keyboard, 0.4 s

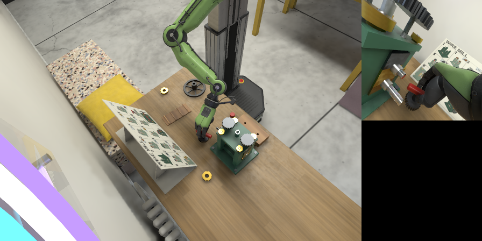R -8 992 496, -17 96 -22, -52 -27 -81, 11, tips 15 31 124, 24 57 125, 7 58 125, -10 42 57. Base. Camera 1071, -10 86 50, 99 11 0

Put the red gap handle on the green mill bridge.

> a12 r13 s44 i1 q20 j6 x11 ring 0 1 -2
